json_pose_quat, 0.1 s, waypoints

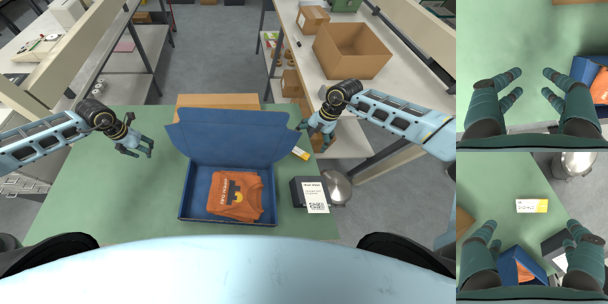R 495 -325 151, 0 0 -100, -62 -78 0, 107, tips 18 -62 131, 19 62 131, -19 62 131, -19 -62 131. L 436 321 152, 9 -9 -99, -7 -99 8, 31, tips 19 24 131, 19 -24 131, -19 -24 131, -19 24 131. Base. Head 0 60. Camera 119 0 698, 50 0 -87, 0 -100 0
{"right": {"position": [0.495, -0.325, 0.151], "rotation": [0.001, -0.944, 0.330, 0.002], "gripper": 0.107, "thumb": [0.018, -0.062, 0.131], "index": [0.019, 0.062, 0.131], "middle": [-0.019, 0.062, 0.131], "ring": [-0.019, -0.062, 0.131]}, "left": {"position": [0.436, 0.321, 0.152], "rotation": [0.043, 0.998, -0.032, 0.045], "gripper": 0.031, "thumb": [0.019, 0.024, 0.131], "index": [0.019, -0.024, 0.131], "middle": [-0.019, -0.024, 0.131], "ring": [-0.019, 0.024, 0.131]}, "base": [0.000, 0.000, 0.000], "head": [0.000, 1.050]}

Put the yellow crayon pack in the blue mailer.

{"right": {"position": [0.497, -0.325, 0.141], "rotation": [0.001, -0.944, 0.330, 0.003], "gripper": 0.112, "thumb": [0.018, -0.065, 0.131], "index": [0.019, 0.066, 0.131], "middle": [-0.019, 0.065, 0.131], "ring": [-0.019, -0.065, 0.131]}, "left": {"position": [0.437, 0.321, 0.151], "rotation": [0.046, 0.997, -0.033, 0.048], "gripper": 0.032, "thumb": [0.019, 0.024, 0.132], "index": [0.019, -0.025, 0.131], "middle": [-0.019, -0.024, 0.132]}, "head": [-0.002, 1.049]}
